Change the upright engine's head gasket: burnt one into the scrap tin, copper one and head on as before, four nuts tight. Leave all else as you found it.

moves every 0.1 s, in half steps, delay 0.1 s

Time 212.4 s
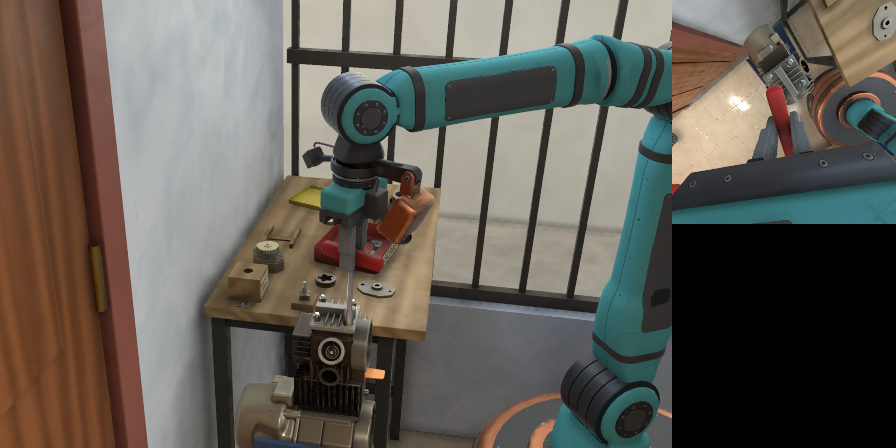C525 R507629490500600500557500582018

R501500502500626500500
R501500501500636500500
R499500502500640500500
R499500502500642500500
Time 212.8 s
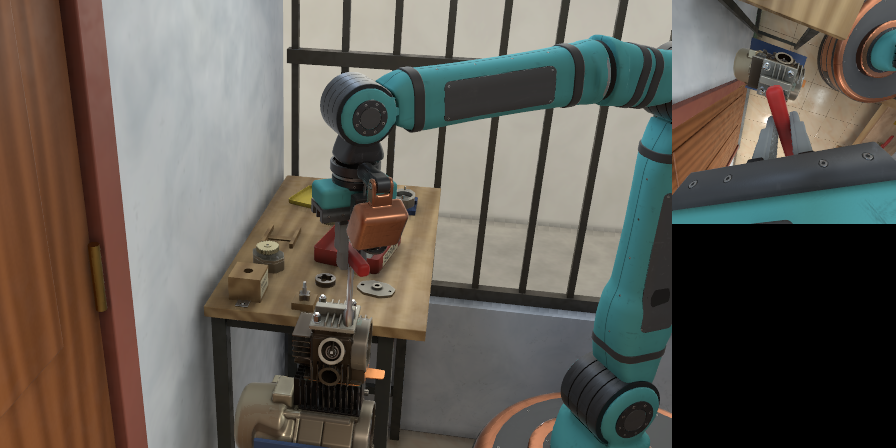C525 R506629489500600500597500526018

R500500502500644500500
R500500502502646500500
R501500504502646499500
R502500504502646499500
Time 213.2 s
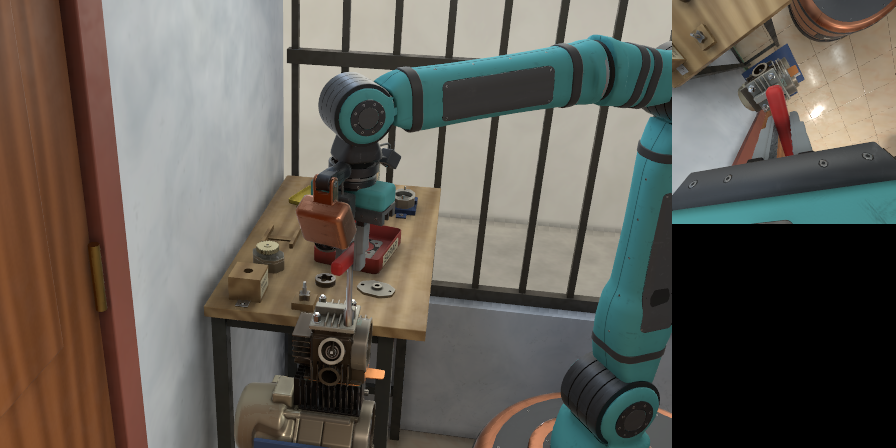C525 R506629489500600500584500446018

R501500504502646499500
R502500504503646500500
R503500504503646499500
R503500505502646499500
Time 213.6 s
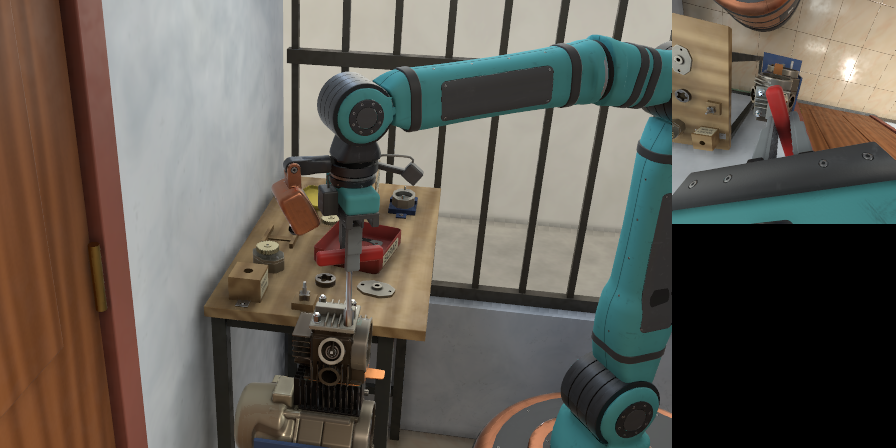C525 R506629490500600500516500401018

R504500504502646500500
R505500505502646500500
R504500505502644499500
R505500504502642499500
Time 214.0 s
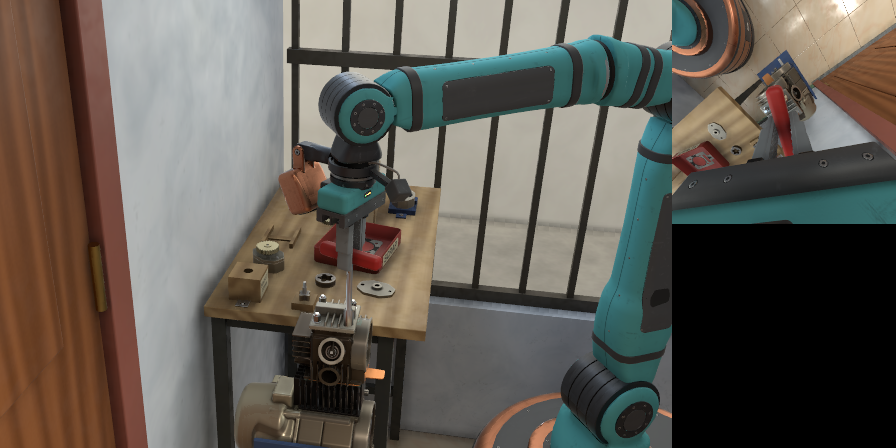C525 R506630490500600500437499423018

R504500504501640499500
R505500503501640498500
R506500502501628498500
R504500503500608498500
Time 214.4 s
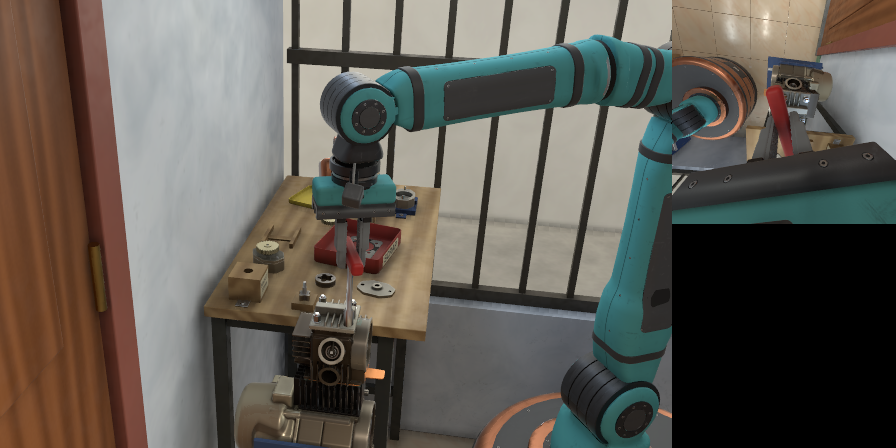C525 R506630490499600499400499501018

R504500502500578498500
R503500504500546498500
hold
hold
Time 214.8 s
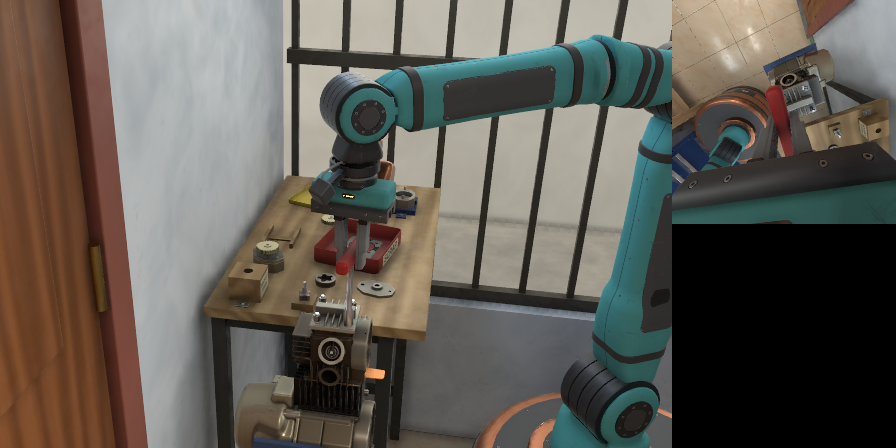C525 R506630490500600499406500534018

hold
R503500503502504499500
hold
hold
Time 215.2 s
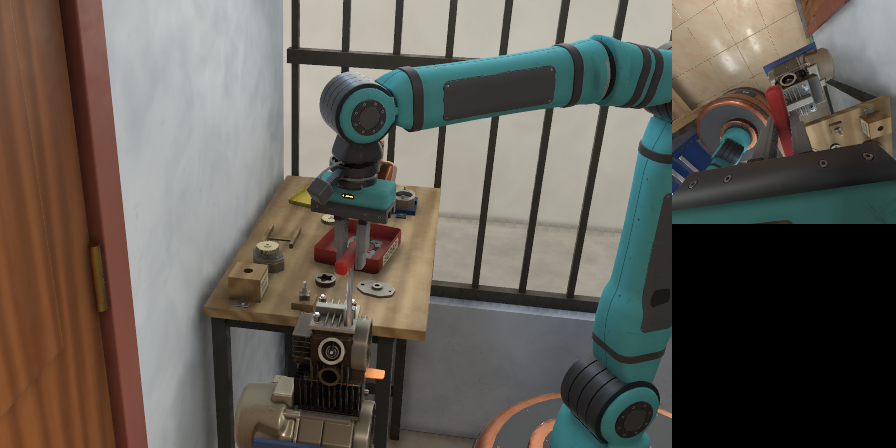C525 R506630490500600500406500535018

R503482503
R503464503500498500500
R502458506500476500500
R499454509500448500500
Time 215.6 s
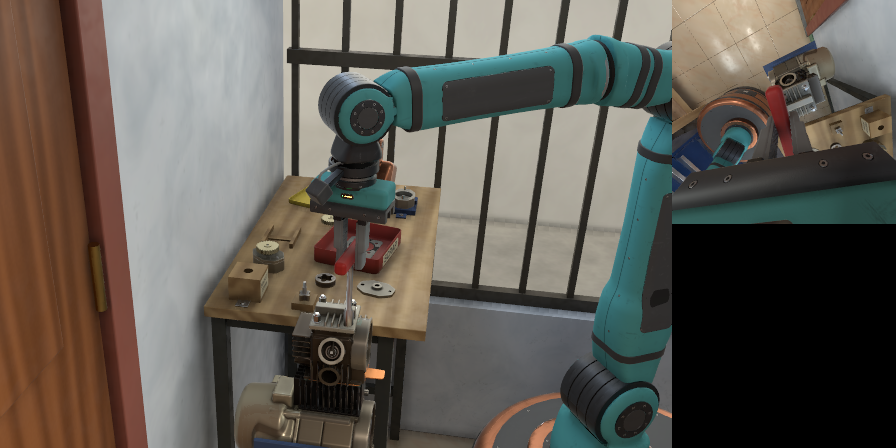C525 R506629490501600500406501535018

R496474512500412500500
R489494513500386500500
R486498518500372500500
R485496521500366502500
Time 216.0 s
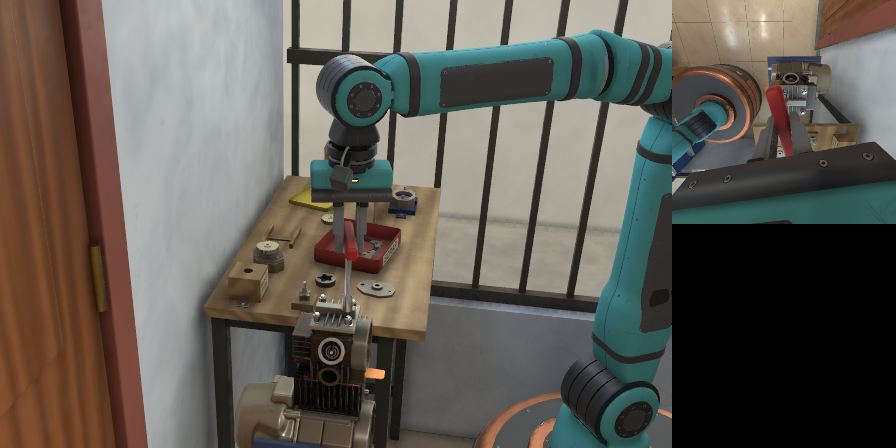C525 R505624492501600500403501476018

R484496525500364502500
R484496526499364502500
R483496527500364500500
R482498528500364500500
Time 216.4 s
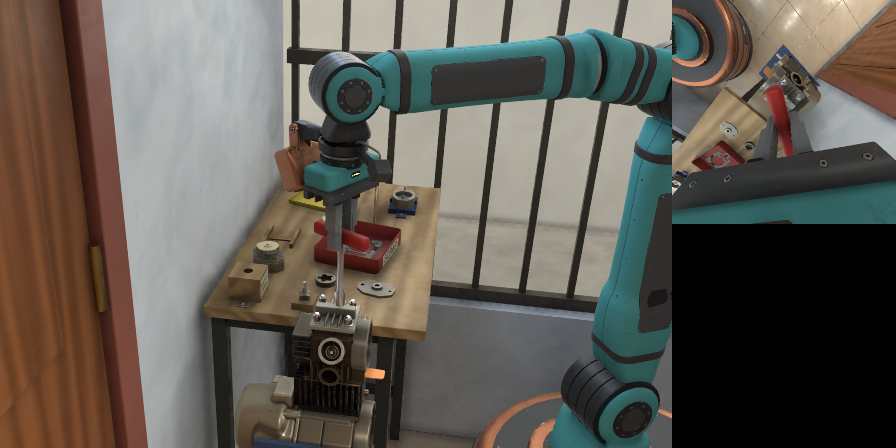C525 R502624496500600500440500420018

R482498525500364500500
R484498525500364500500
R485496523500364502500
R487496521500364502500
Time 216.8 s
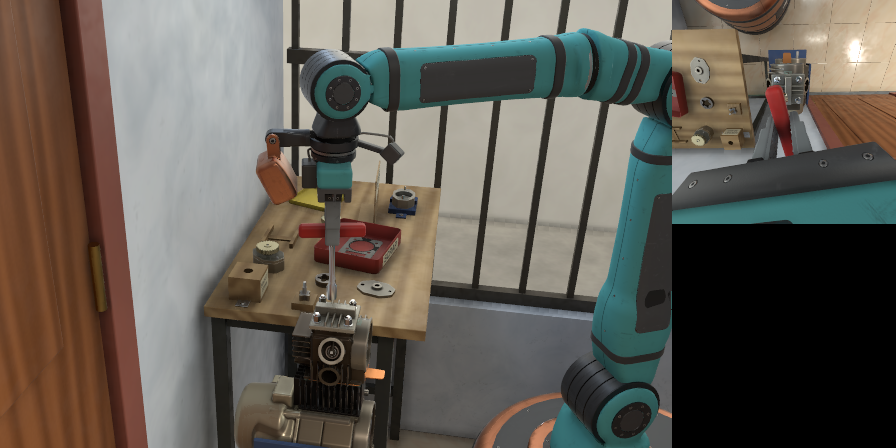C525 R499624500500600501514500401018

R489496520500364500500
R492498516500362500500
R495498511500362500500
R498498507500360500500
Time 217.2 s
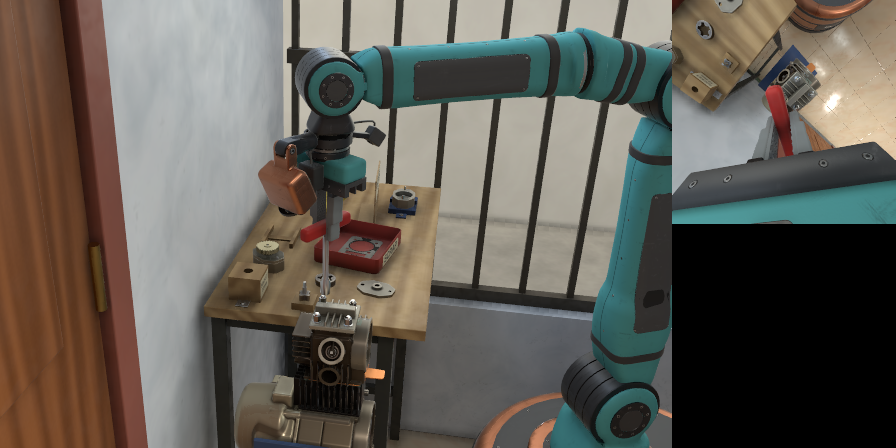C525 R497624503500600500586500449018

R502498503500358500500
R503500503500358500500
R504502501500358500500
R504504502500358500500
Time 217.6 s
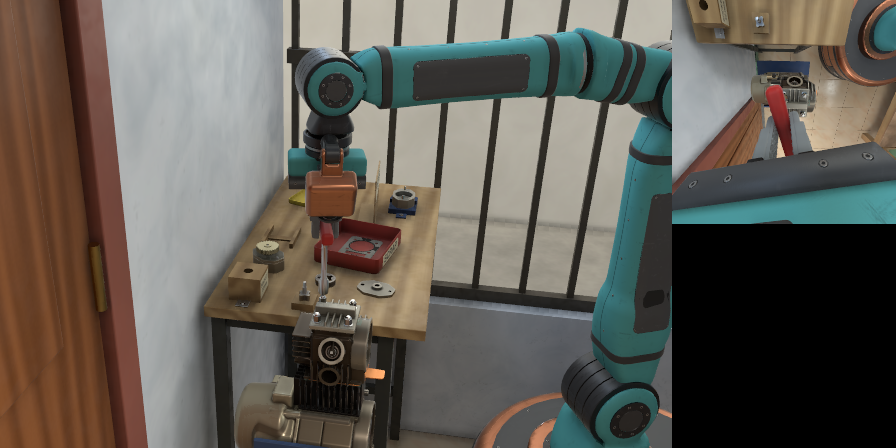C525 R497624503499600500598501518018

R504506501501366498500
R504508502501392498500
R502510501501424498500
R501516501500458500500
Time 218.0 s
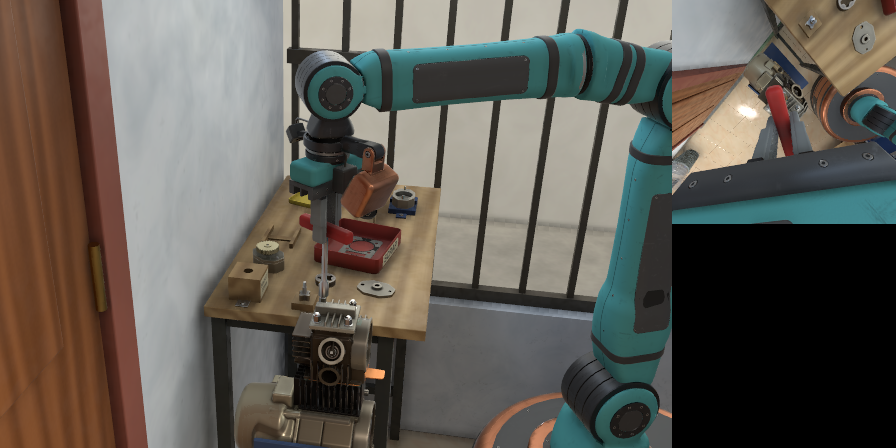C525 R497626504500600500559500581018

R503520500500490500500
R504516502500526500500
R503506501502560499500
R501500502502596499500
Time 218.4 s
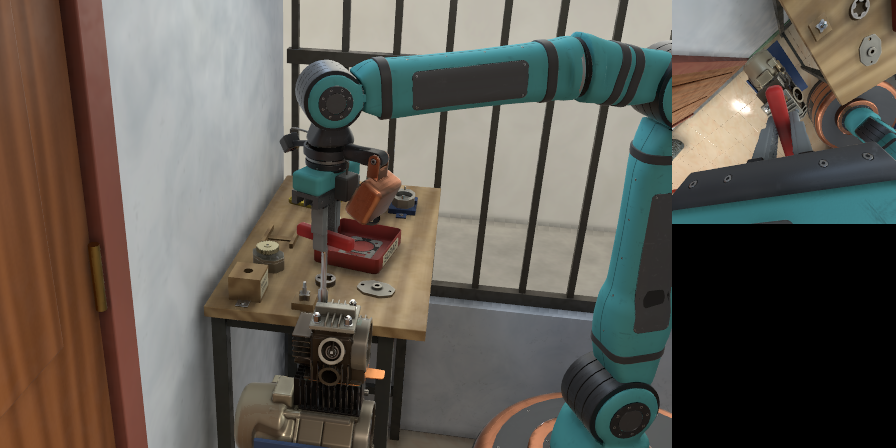C525 R497629504500600500559501581018

R500500500502622499500
R500500500500636500500
R502500501500640500500
R501500503500642500500
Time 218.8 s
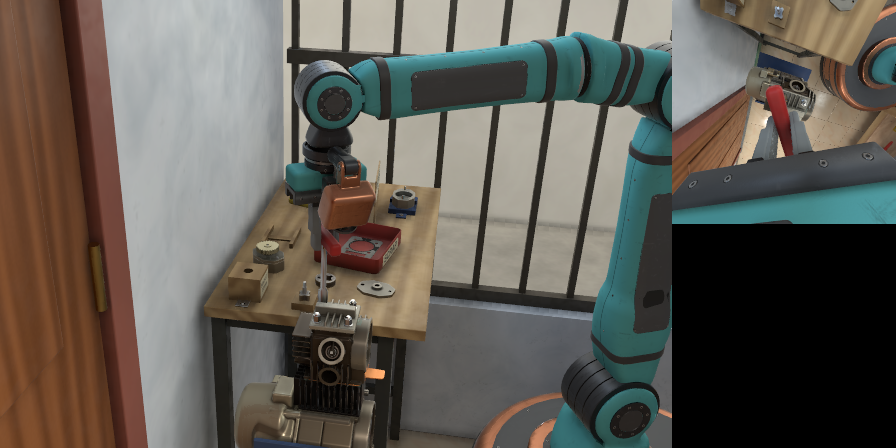C525 R497629503500600500599500517018

R500500502500642500500
R500500502502644500500
R500500502502642500500
R500500504502642499500
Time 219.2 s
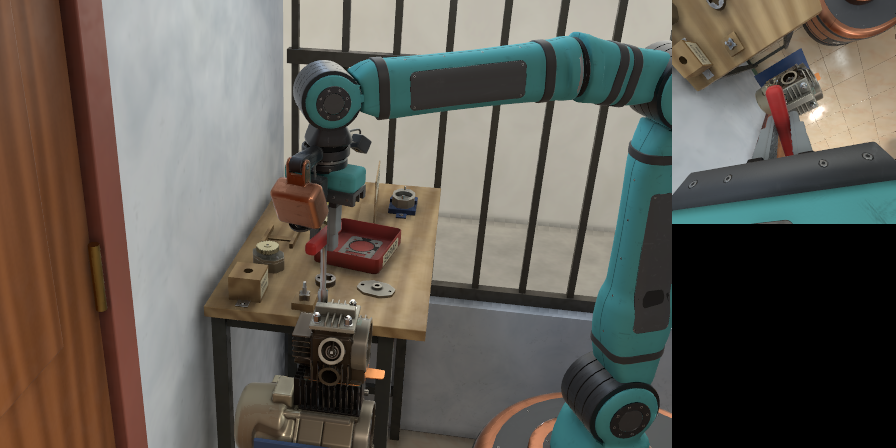C525 R496629503500600500580500440018

R501500504502642499500
R502500504501644499500
R502500504503644499500
R503500503503642499500
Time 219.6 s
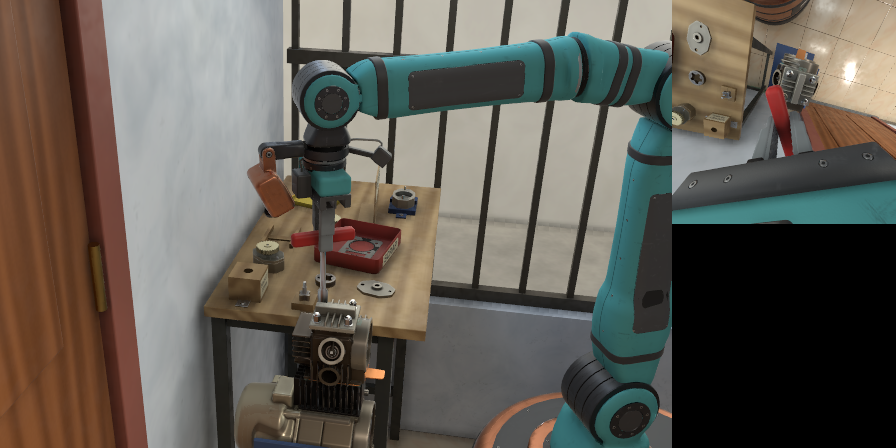C525 R496629504500600499521499402018

R504500504502642500500
R504500504502642500500
R504500505502642499500
R504500503502642499500
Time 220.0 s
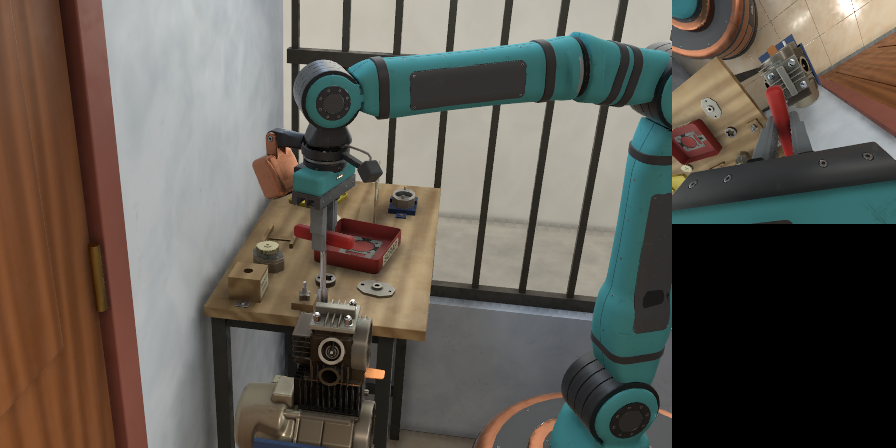C525 R496629504500600499444499417018

R503500503500642497500
R505500504501642498500
R505500503501642498500
R506500502502642499500
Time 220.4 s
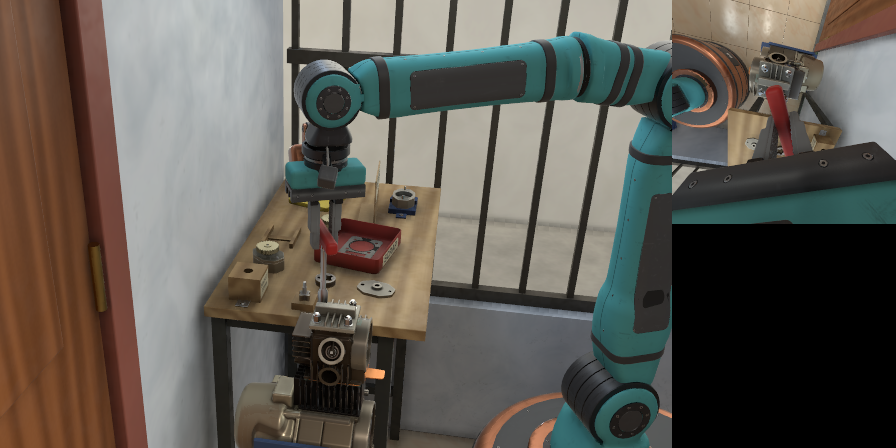C525 R496629504500600499400500494018

R504500500502644498500
R504500501502644498500
R504500501501638497500
R504500502501620497500
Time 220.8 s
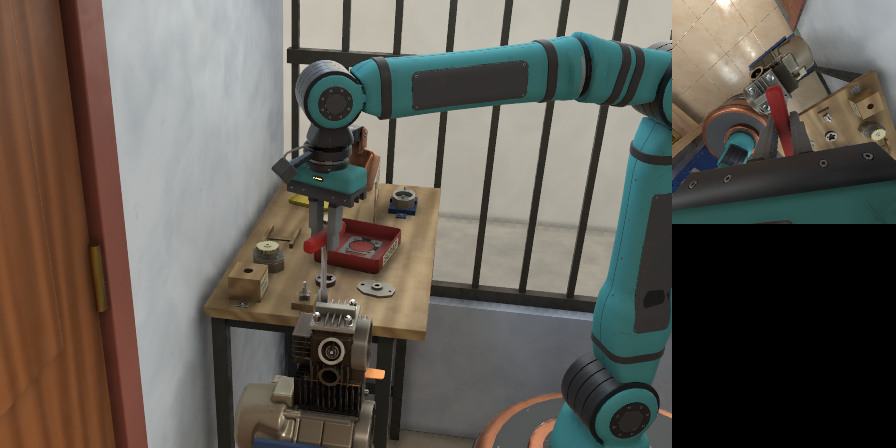C525 R497629504500600500421500561018

R504500502501594499500
R503500502501558498500
hold
hold
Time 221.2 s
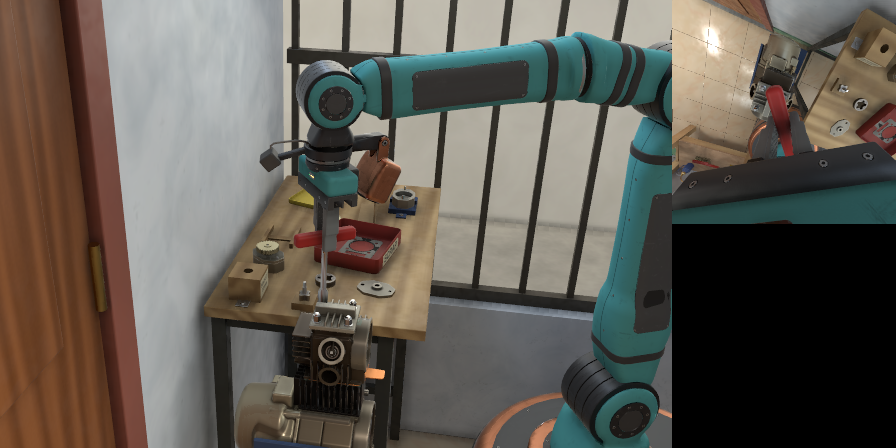C525 R497629504500600499460500591018

hold
hold
R504486502
R504476502503498499500
R504474502503474499500
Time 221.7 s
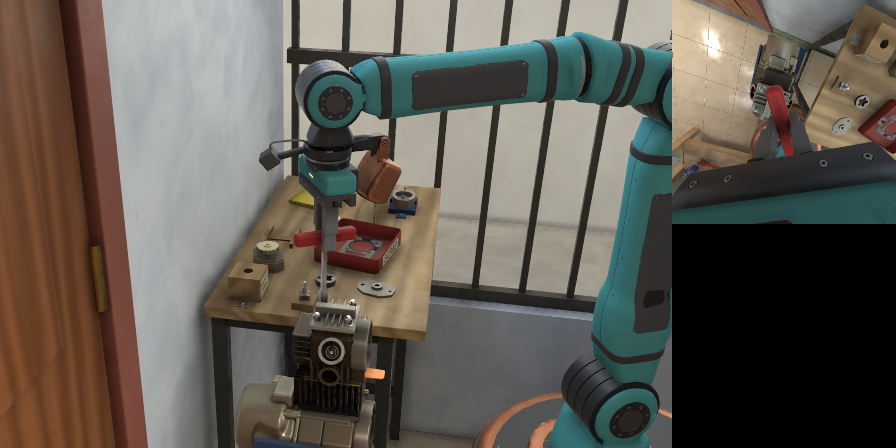C525 R497628504500600499461500592018

R502482501500444500500
R501492503500408500500
R499498502500384500500
R500498503500370500500
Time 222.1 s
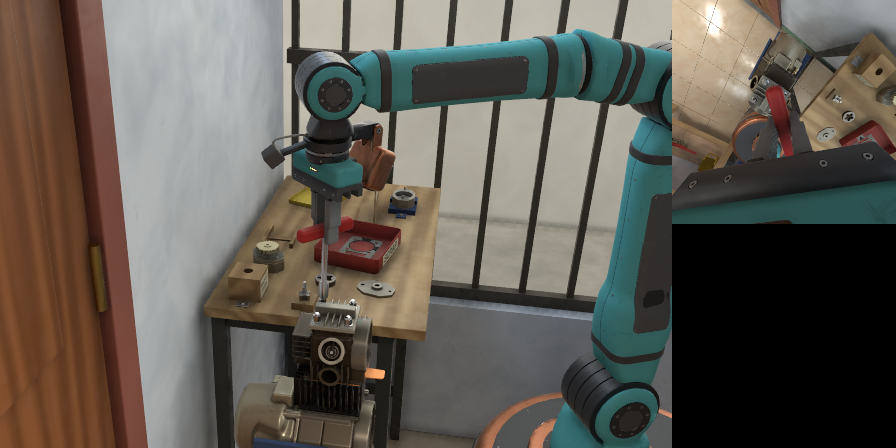C525 R497626504500600500432500574018

R501498501500364500500
R501498502500360500500
R500498500501360502500
R500496500500360502500
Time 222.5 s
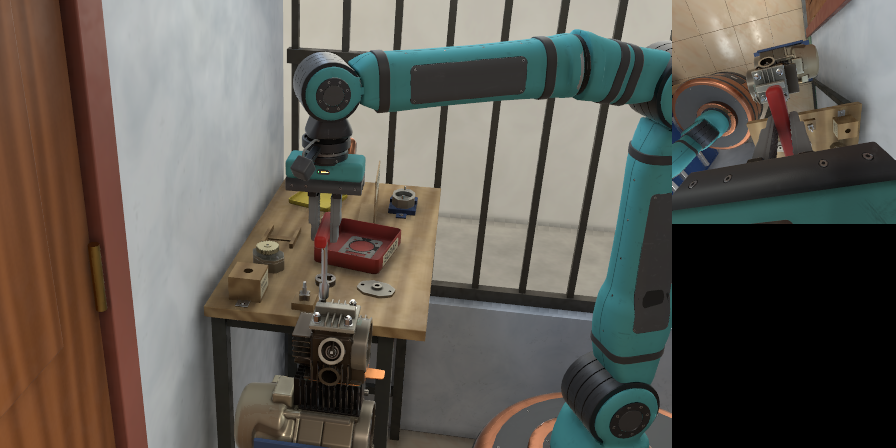C525 R496626504501600500400501494018

R500496500500360502500
R500496500500360500500
R500498500500360500500
R501498498500360500500
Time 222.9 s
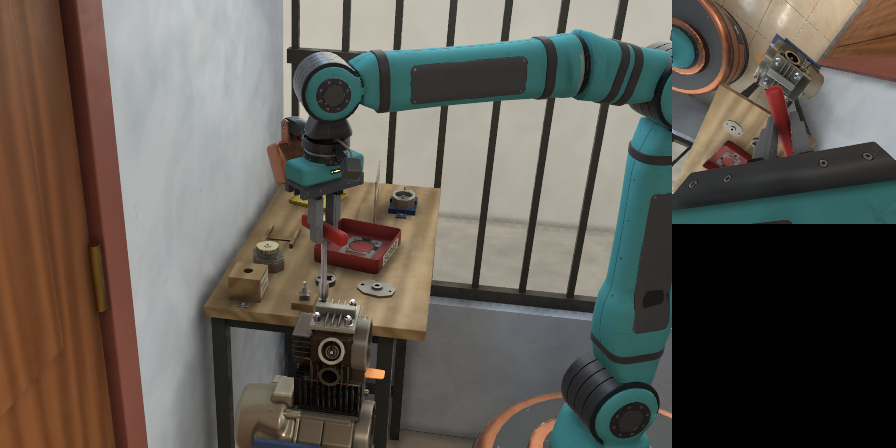C525 R496626504500600500428500431018

R502498499500360500500
R502498499498360501500
R502498499498360501500
R502498500498362500500
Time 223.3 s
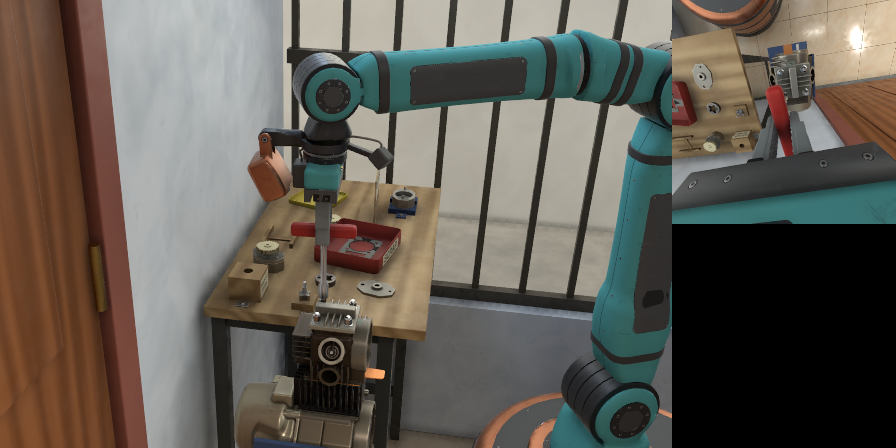C525 R496626504500600500501500400018

R504496498500362500500
R504496499500360500500
R503496499500360500500
R503498500500360500500
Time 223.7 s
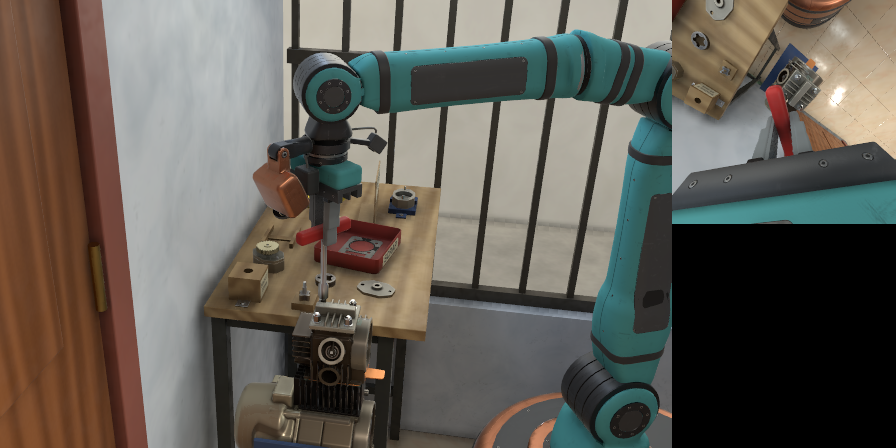C525 R496626504500600500572500431018

R503498500500360500500
R504498500500360500500
R504498501500360500500
R504498502500360500500
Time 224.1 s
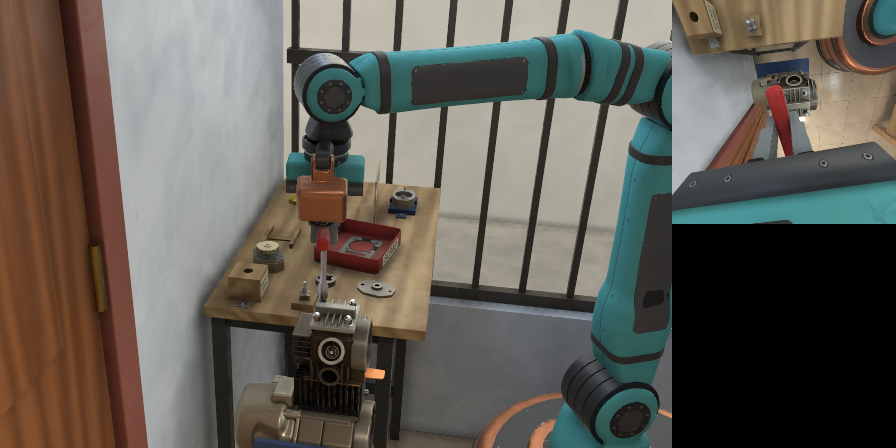C525 R496626503500600500600500505018

R504498503500362500500
R504498501500380500500
R503498502500406500500
R503506500500440500500
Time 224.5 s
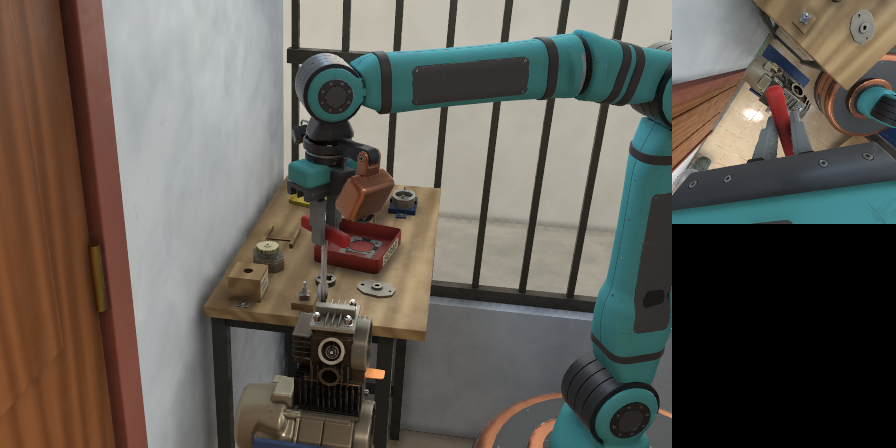C525 R497626504500600500569500572018

R503516500
R503516500502508499500
R501510502502542499500
R501502502502580499500
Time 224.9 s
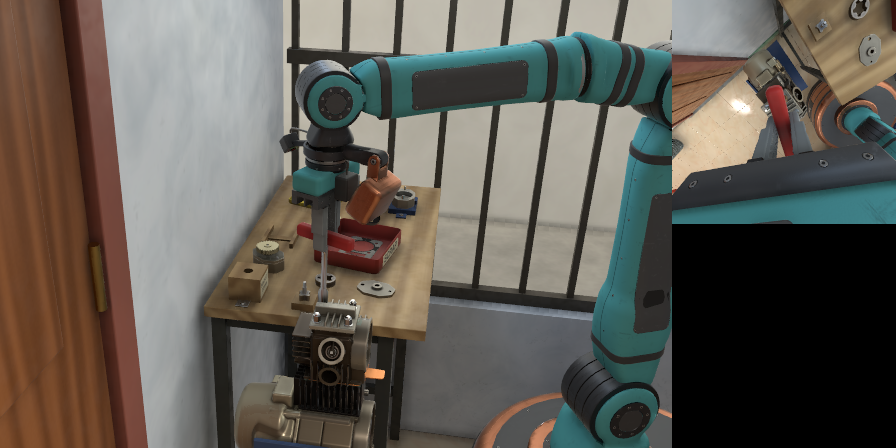C525 R497629503500600500558500581018

R501500502500610500500
R501500501500630500500
R500500500500638500500
R500500500503640499500
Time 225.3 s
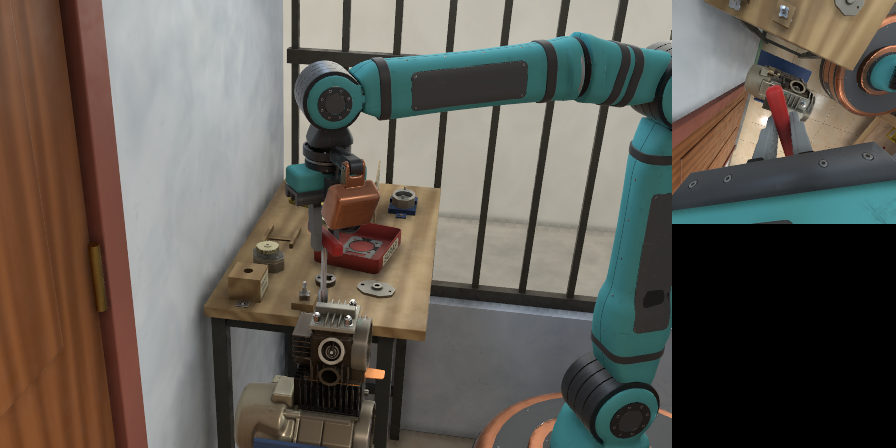C525 R497629503500600499594500533018

R500500502502640499500
R500500502502640500500
R501500504500640500500
R501500504501642502500
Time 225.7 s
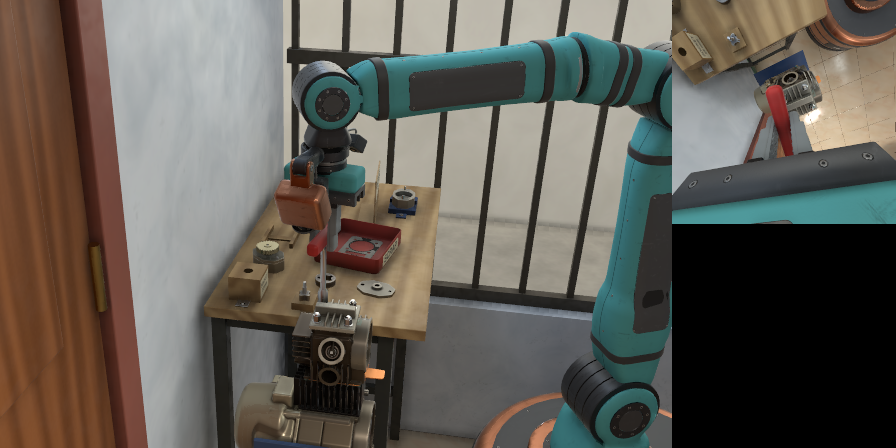C525 R496629503500600500589500455018

R500500504503642501500
R501500504503642500500
R502500504501640498500
R502500505503640499500
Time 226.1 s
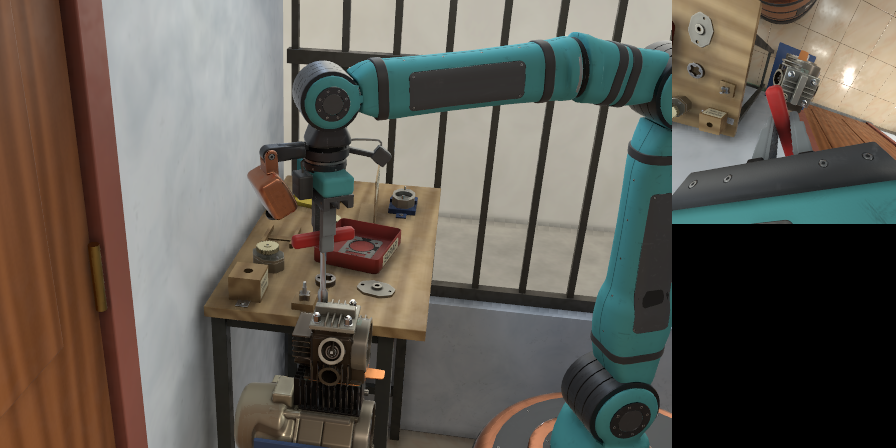C525 R496629504500600499519499402018

R503500505502640500500
R504500504502642500500
R503500504502642500500
R503500503502642499500
